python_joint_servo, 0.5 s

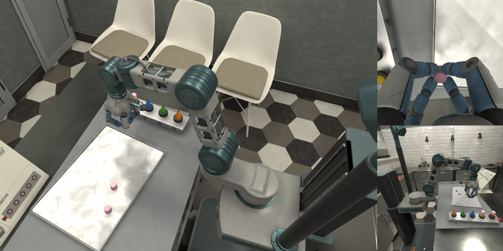R joints 5 4 15 94 0 70 -47, 607 -79 139, 1 0 -100, 79 61 0, 18, tips 0 -17 156, 17 0 156, 0 20 157, -20 0 157. Torso joints 583. Base. Camera 228 496 993, 13 -59 -79, -96 -28 5
arm.servo_j([0.091, 0.076, 0.265, 1.648, -0.002, 1.222, -0.824])
arm.gripper.move(0.018)
arm.move_thumb(0.000, -0.017, 0.156)
arm.move_index(0.017, 0.000, 0.156)
arm.move_middle(0.000, 0.020, 0.157)
arm.move_ring(-0.020, 0.000, 0.157)
torso.move(0.583)
base.move(0.000, 0.000, 0.000)

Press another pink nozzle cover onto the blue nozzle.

arm.servo_j([0.286, 0.124, 0.283, 1.562, -0.003, 1.299, -1.066])
arm.gripper.move(0.003)
arm.move_thumb(0.000, 0.003, 0.144)
arm.move_index(-0.012, 0.000, 0.137)
arm.move_middle(0.000, -0.012, 0.137)
arm.move_ring(0.011, 0.000, 0.138)
base.move(0.000, 0.000, -0.001)
